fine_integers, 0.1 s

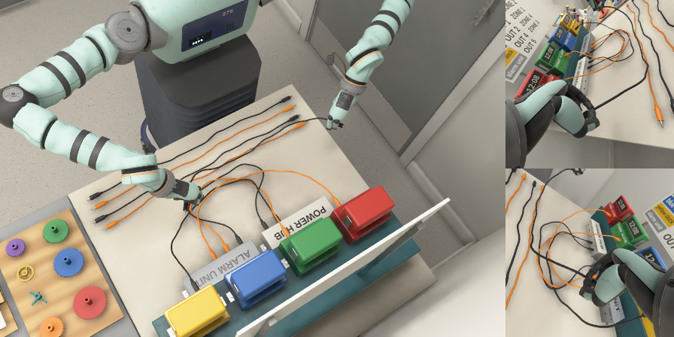R 467 -269 125, -2 -2 -100, 61 79 -2, 0, tips 14 31 90, 16 44 92, 6 37 57. L 457 164 125, -1 1 -100, -62 79 2, 0, tips 14 -32 90, 16 -44 92, 6 -38 53. Base. Camera 877 -435 1290, -32 27 -91, 51 86 8
46712,-26891,12478,-10163,-29602,329,0,1445,3106,8996,1584,4377,9177,566,3680,5740,45705,16363,12530,10192,-29607,-206,0,1445,-3214,9009,1583,-4361,9197,565,-3751,5322,0,0,0

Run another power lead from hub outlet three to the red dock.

47727,-22504,13649,-6820,-30593,234,0,1649,4298,8401,1883,3227,8427,563,3682,5735,46739,17316,13504,6923,-30539,-67,21,1832,-5252,7582,2063,-2426,7569,564,-3765,5329,0,22,1
